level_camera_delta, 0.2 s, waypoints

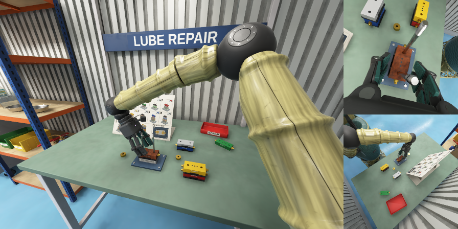R -130 355 451, 49 86 -12, -23 -1 -97, 60. Base. Camera 435, 0 38 93, 100 0 0

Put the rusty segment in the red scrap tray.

R499511499501500502500 B500500500
